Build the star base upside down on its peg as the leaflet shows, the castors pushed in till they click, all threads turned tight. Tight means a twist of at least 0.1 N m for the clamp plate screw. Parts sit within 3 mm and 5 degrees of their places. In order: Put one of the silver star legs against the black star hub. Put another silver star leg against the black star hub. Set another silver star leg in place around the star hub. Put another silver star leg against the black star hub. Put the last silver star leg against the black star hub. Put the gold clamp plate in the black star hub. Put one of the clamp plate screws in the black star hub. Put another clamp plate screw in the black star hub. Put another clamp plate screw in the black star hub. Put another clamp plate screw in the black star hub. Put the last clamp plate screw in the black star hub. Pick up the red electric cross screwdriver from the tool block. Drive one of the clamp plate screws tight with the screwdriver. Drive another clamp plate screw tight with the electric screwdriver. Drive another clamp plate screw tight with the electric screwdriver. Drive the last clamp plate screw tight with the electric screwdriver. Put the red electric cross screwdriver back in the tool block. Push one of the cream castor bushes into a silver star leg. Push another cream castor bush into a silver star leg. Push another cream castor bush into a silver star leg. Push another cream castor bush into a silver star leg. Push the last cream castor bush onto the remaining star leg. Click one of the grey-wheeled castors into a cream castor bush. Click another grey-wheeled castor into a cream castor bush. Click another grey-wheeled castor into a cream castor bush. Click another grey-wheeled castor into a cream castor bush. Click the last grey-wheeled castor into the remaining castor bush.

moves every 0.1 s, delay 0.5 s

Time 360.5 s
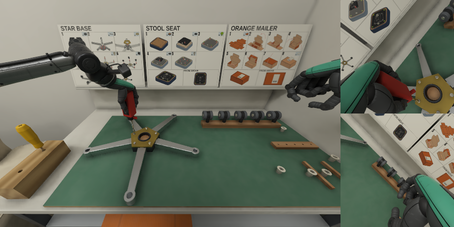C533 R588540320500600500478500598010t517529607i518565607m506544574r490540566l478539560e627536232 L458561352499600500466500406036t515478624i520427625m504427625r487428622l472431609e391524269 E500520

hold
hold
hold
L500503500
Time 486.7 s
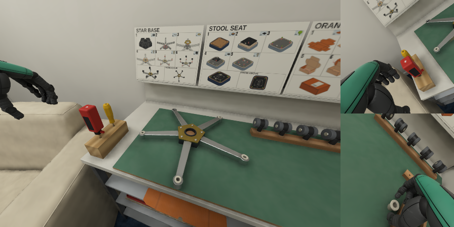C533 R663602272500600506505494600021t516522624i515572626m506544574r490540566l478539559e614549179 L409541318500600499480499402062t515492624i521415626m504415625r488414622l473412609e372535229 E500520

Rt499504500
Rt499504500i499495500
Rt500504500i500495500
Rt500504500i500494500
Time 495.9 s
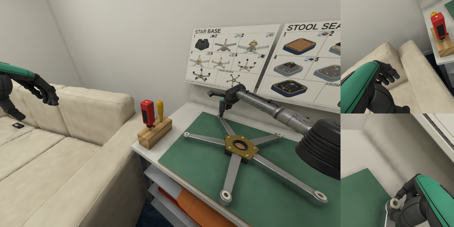C533 R576597400504600506527493596011t516528624i515564626m507544567r490542559l478540554e582547289 L409541318500600499480499402062t515492624i521415626m504415625r488414622l473412609e372536229 E500520

R500495500t500497500m499500502
R500488500t500499501m500500502r500499501l500500501e504492500
R500482500t500505501m500500502
R500482500t500508500m500500502r500499501
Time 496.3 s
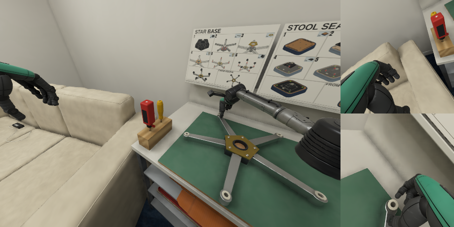C533 R576597400504600506527493596025t515517624i515571625m507544569r490542563l478539558e582547290 L409541318500600499480499402062t515492624i521415626m504415625r488414622l473412609e372536229 E500520

R499487500m500500502
Rm500500502
hold
R500500500
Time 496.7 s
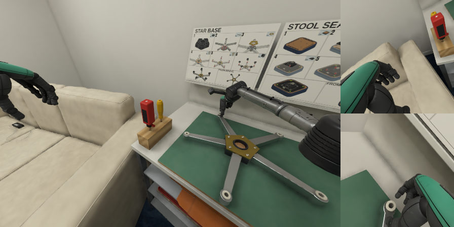C533 R576593400504600506527493596029t514514624i515572626m506544571r490541565l478539559e583545289 L409541318500600499480499402062t515492624i521415626m504415625r488414622l473412609e372535229 E500520

hold
hold
hold
R499499500
hold
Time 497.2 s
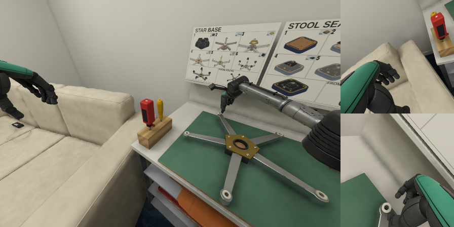C533 R576589400504600506527493596021t515522624i515572626m506544574r490540566l478539560e583543289 L409541318500600499480499402062t515492624i521415626m504415625r488414622l473412609e372535229 E500520

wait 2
R493500495
R486501490
R484501489
R485502489
R487504491
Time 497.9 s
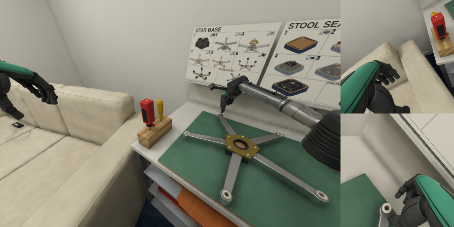C533 R576589400504600506527493596021t515522624i515572626m506544574r490540566l478539560e583543289 L409541318500600499480499402062t515492624i521415626m504415625r488414622l473412609e372535229 E500520

R490507493
R495510496
R499511499
R502509500
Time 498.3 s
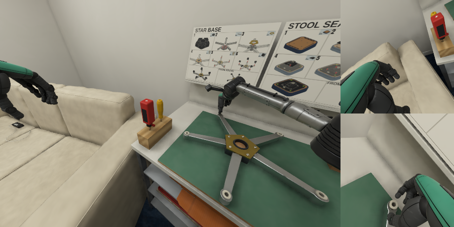C533 R570589396504600506527493596021t515522624i515572626m506544574r490540566l478539560e587543288 L409541318500600499480499402062t515492624i521415626m504415625r488414622l473412609e372535229 E500520

R502507500
R503504499
R504501499
R505499500
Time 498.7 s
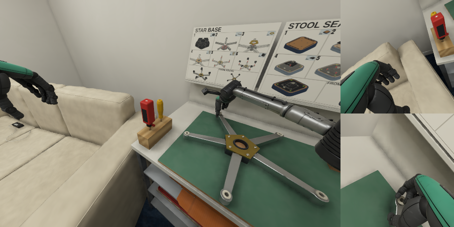C533 R567593394504600506527493596021t515522624i515572626m506544574r490540566l478539560e589544287 L409541318500600499480499402062t515492624i521415626m504415625r488414622l473412609e372535229 E500520

R504499500
hold
hold
hold
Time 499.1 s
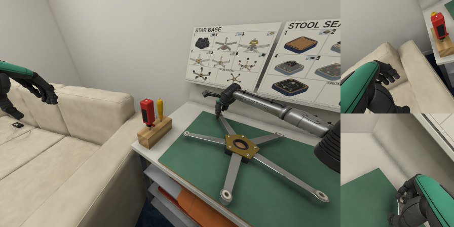C533 R568595393504600506527493596021t515522624i515572626m506544574r490540566l478539560e589545286 L409541318500600499480499402062t515492624i521415626m504415625r488414622l473412609e372535229 E500520

R500492500
R500484500
R500481499
R500484499e501490500
R500490500
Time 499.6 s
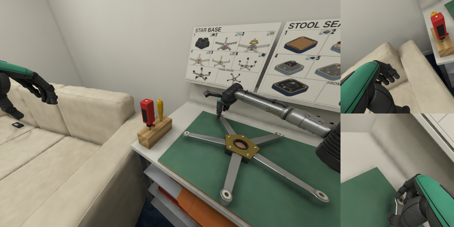C533 R569595394504600506527493596021t515522624i515572626m506544574r490540566l478539560e589545286 L409541318500600499480499402062t515492624i521415626m504415625r488414622l473412609e372535229 E500520

hold
hold
hold
Ri500501500m500500501
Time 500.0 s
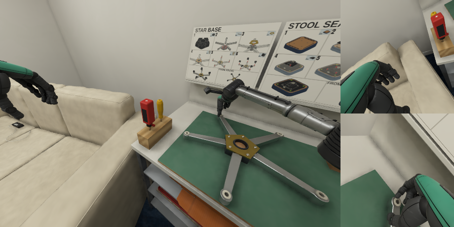C533 R569590393504600506527493596021t515522624i515572626m506544574r490540566l478539560e590544286 L409541318500600499480499402062t515492624i521415626m504415625r488414622l473412609e372535229 E500520

Rt500492502i501510502m499501512r500499505l501499501
Rt500480502i501520501m498510532r499501525l502497513
Rt501471500i502528499m497539547r497526550l499509538
Rt501474497i505523497m498559538r496557550l493541547
Ri505515497m500545520r498559530l491562530
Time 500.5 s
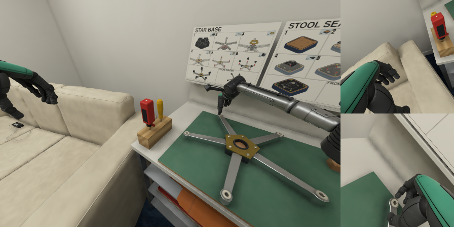C533 R569588393504600506527493596021t515522624i515572626m506544574r490540566l478539560e590541286 L409541318500600499480499402062t515492624i521415626m504415625r488414622l473412609e372535229 E500520

Rm501526502r500544506l494555506
Rm501512499r501517498l499528495
Rm500508499r500509499l500512495
R504496497t500509501i500491501m500494500r500496500l501492503
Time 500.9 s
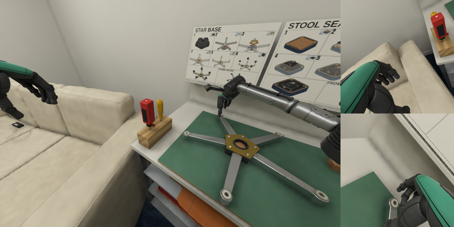C533 R569588393504600506527493596066t515499626i516596626m504564616r489549605l480539586e590541286 L409541318500600499480499402062t515492624i521415626m504415625r488414622l473412609e372535229 E500520

R512488491500501501500t500514501i500486501m500487500r500489500l501492504
R523483483500502501500t500515501i500485501
R534487474499503501500t500512500i500489500m500489500r500489500l500495502
R541494468498504501500t500505500i500497500m500498500r500492500l500495502
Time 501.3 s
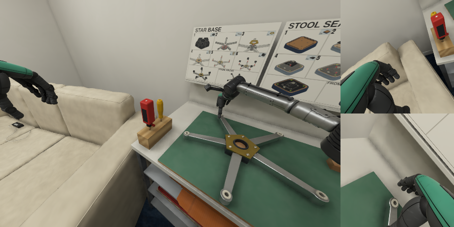C533 R569588393504600506527493596096t515488623i521606624m504604625r488604622l472601604e590541286 L409541318500600499480499402062t515492624i521415626m504415625r488414622l473412609e372535229 E500520

R543497467498504501500i500499500m500499500r500499500l499500500
R543499467498504501500t500501500i500499500m499500500r500497500l500498501
R543499467498504501500t500506500i500497500m500497500e528498467
R543499466498503501500t500501500i500499500m500499500r500499500l500499500e526497464
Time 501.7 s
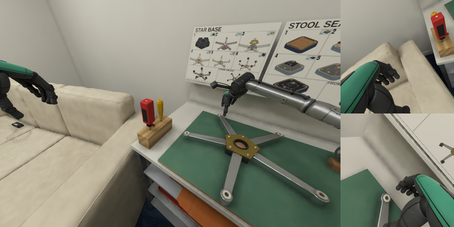C533 R576583388504600506529493596075t515502624i521591625m504593625r488594622l473594607e595540283 L409541318500600499480499402062t515492624i521415626m504415625r488414622l473412609e372535229 E500520

R543498466499503501500t500501500i500499500r500499500l500499500
R543498467499504501500t499498500m500498500
R543499467498504501500
R543498467498504501500t500499500
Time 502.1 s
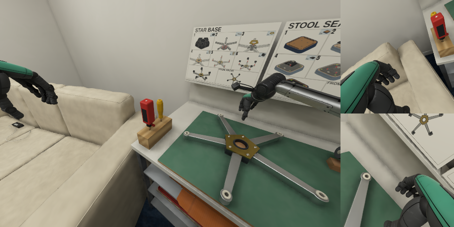C533 R595582374503600504535496594068t515506624i521588625m504590625r488589622l472590609e610540270 L409541318500600499480499402062t515492624i521415626m504415625r488414622l473412609e372535229 E500520

R542498467498504501500
R542498467498504501500
R543499467498503501500
R543499467499503501500
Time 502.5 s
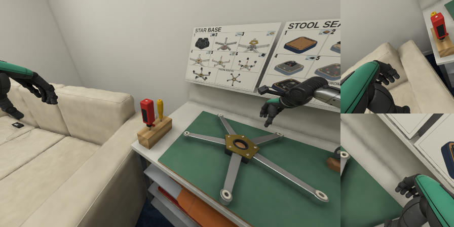C533 R613582360501600503540497592064t515508624i521587625m504588625r488587622l472588609e620540254 L409541318500600499480499402062t515492624i521415626m504415625r488414622l473412609e372535229 E500520

R543498467499504501500
R543498467499504501500
R543498467498504500500
R542498467498504500500
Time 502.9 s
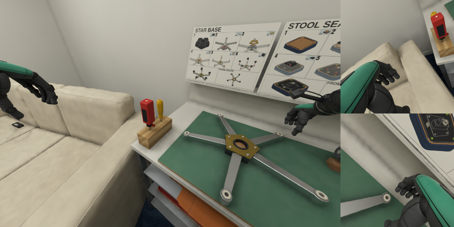C533 R632581346500600500545500589064t515507624i521586625m504587625r488587622l472588609e626540240 L409541318500600499480499402062t515492624i521415626m504415625r488414622l473412609e372535229 E500520

R542498467499504501500
R543499467499504501500
R543498467499504501500e501502488
R540498469499503501500e500504491
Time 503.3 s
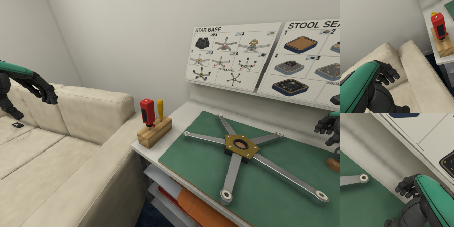C533 R651581332499600499550502587064t515507624i521586625m504587625r488587622l472588609e628540228 L409541318500600499480499402062t515492624i521415626m504415625r488414622l473412609e372535229 E500520

R534499473499503500500
R525499480499503500500
R513499490
hold
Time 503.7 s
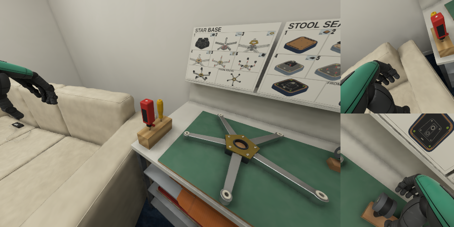C533 R669580317497600497555504583064t515507624i521586625m504587625r488587622l472588609e628540220 L409541318500600499480499402062t515492624i521415626m504415625r488414622l473412609e372535229 E500520

hold
hold
hold
hold
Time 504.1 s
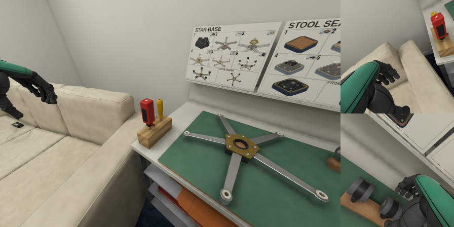C533 R682579307496600496558506581064t515507624i521586625m504587625r488587622l472588609e628541217 L409540318500600499480499402062t515492624i521415626m504415625r488414622l473412609e372535229 E500520

R501499501
hold
hold
hold
R502507500500500501500
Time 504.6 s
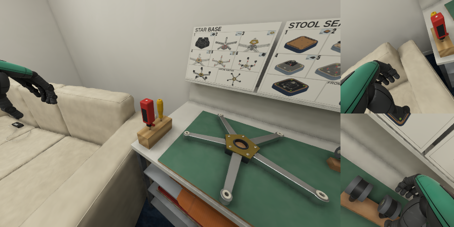C533 R683579307496600496558505581064t515507624i521586625m504587625r488587622l472588609e628541217 L409540318500600499480499402062t515492624i521415626m504415625r488414622l473412609e372535229 E500520

R504515501
R503517502500500502500
R502516501
R501514500
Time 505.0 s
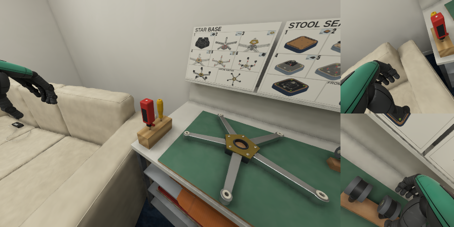C533 R683579307496600496558506581064t515507624i521586625m504587625r488587622l472588609e628540217 L409540318500600499480499402062t515492624i521415626m504415625r488414622l473412609e372535229 E500520

R501513499
R501512499
R500511500
R500507500
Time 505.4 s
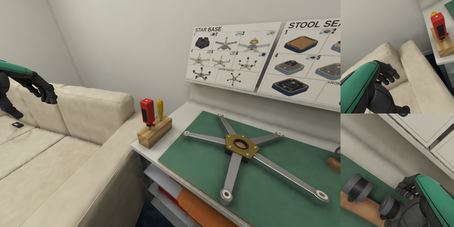C533 R684585308494600496558507581064t515507624i521586625m504587625r488587622l472588609e628541218 L409540318500600499480499402062t515492624i521415626m504415625r488414622l473412609e372535229 E500520

hold
hold
hold
Rt500505500i500495500m500495500r500495500l500495500
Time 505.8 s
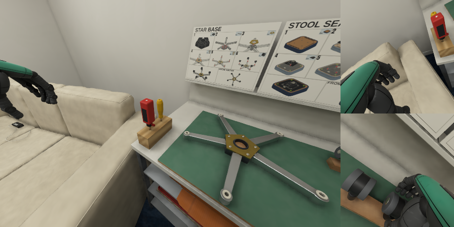C533 R685591308494600496558507581064t515507624i521586625m504587625r488587622l472588609e628541219 L409540318500600499480499402062t515492624i521415626m504415625r488414622l473412609e372535229 E500520

R500500500
Rt500505500i500495500m500495500r500495500l500495500
Rt500504500i500495500m500495500r500495500l500496500
Rt500504500i500495500m500495500r500495500l500495500
Rt500504500i500495500m500495500r500495500
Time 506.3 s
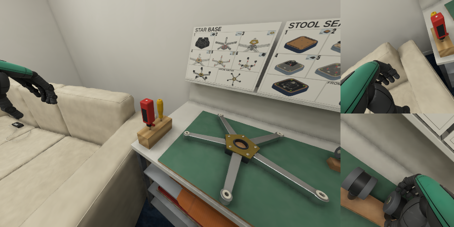C533 R684592308494600496558507581064t515507624i521586625m504587625r488587622l472588609e628541219 L409540318500600499480499402062t515492624i521415626m504415625r488414622l473412609e372535229 E500520

Rt500504500i500499500m500495500r500495500l500496500
Rt500499500m500495500r500499500l500495500
Rt499500500m499500500
Rt500518497i500491499m500497499r500497499
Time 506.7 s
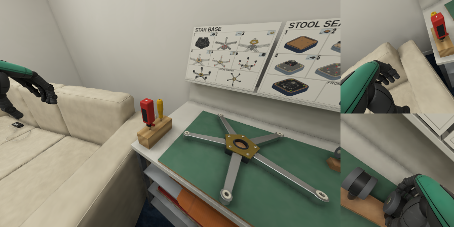C533 R684592308494600496558507581052t515513624i521580625m504580625r488580622l472581609e628541218 L409540318500600499480499402062t515492624i521415626m504415625r488414622l473412609e372535229 E500520

Rt502536491i500482497m500493498r500495499
Rt504547483i500475494m501488496r500493499
R500496500t504544484
R500491500t504545483i499474493m501485496r501493499l500497500
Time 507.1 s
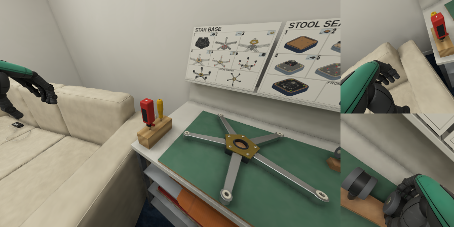C533 R685592308494600496558507581049t516513625i521578625m504575625r488577622l472575609e628541218 L409540318500600499480499402062t515492624i521415626m504415625r488414622l473412609e372535229 E500520

R500485501i499473492r501493499
R500480501
R500482501t503545482r500493499
R500490500
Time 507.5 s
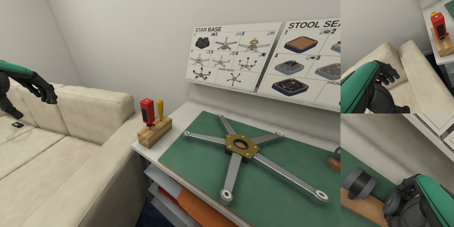C533 R684592308494600496558507581042t516518624i521576625m504575625r487576622l472574609e628541219 L409540318500600499480499402062t515492624i521415626m504415625r488414622l473412609e372535229 E500520

Rt501539486i499478494m500489497r500495499
Rt500535489i499480495m500490497
Rt501540486i499478494m500489497r501494499
R494495499500498500500t502546482i499474493m500487496
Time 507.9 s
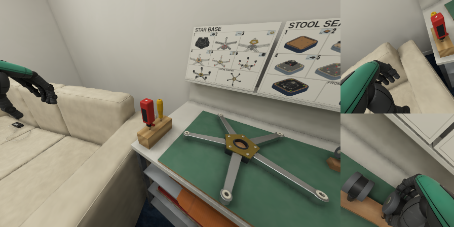C533 R684585308494600496558507581041t517518624i521575625m504573625r488574622l472571609e628541219 L409540318500600499480499402062t515492624i521415626m504415625r488414622l473412609e372535229 E500520

R484487498500495500500
R471485495500492500500t501545482
R458490493500489500500e498504476
R451496492499487500500
R449499493499486500500
